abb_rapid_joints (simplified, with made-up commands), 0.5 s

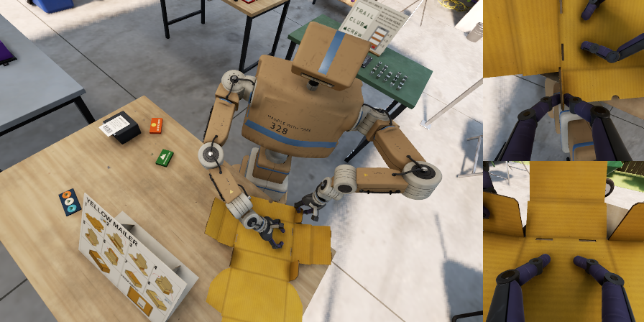R joints 70 7 -91 60 -39 17 141, 444 70 15, -1 76 -65, 100 0 -2, 36, tips 0 -29 145, 0 23 144. L joints 106 18 -113 118 -61 1 -82, 328 127 68, 4 -11 -99, 0 -99 11, 0, tips 0 5 145, 0 -8 146. Torso joints 473. Base. Camera 721 -193 952, -54 2 -84, -20 97 15
T_ROB_R: MoveAbsJ [70.2,7.5,-91.0,59.8,-38.6,16.7,141.1], v10, fine, tool0;
T_ROB_R: g_MoveTo 35.8;
T_ROB_R: Set_thumb [0.0,-29.1,145.0];
T_ROB_R: Set_index [0.0,23.3,144.0];
T_ROB_L: MoveAbsJ [106.2,18.1,-113.3,117.8,-61.3,0.7,-82.0], v10, fine, tool0;
T_ROB_L: g_MoveTo 0.0;
T_ROB_L: Set_thumb [0.0,5.3,145.4];
T_ROB_L: Set_index [0.0,-7.6,146.2];
Set_torso [473.0];
Set_base [0.0,0.0,0.0];

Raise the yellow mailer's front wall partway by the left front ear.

T_ROB_R: MoveAbsJ [69.5,7.0,-92.1,59.0,-38.1,15.7,140.1], v20, fine, tool0;
T_ROB_R: g_MoveTo 43.1;
T_ROB_R: Set_thumb [0.0,-29.8,146.1];
T_ROB_R: Set_index [0.0,28.7,145.9];
T_ROB_L: MoveAbsJ [106.4,16.6,-115.4,109.7,-60.0,-6.2,-88.1], v150, fine, tool0;
T_ROB_L: Set_thumb [0.0,-17.9,131.0];
T_ROB_L: Set_index [0.0,26.7,123.0];
Set_base [0.0,0.1,0.0];
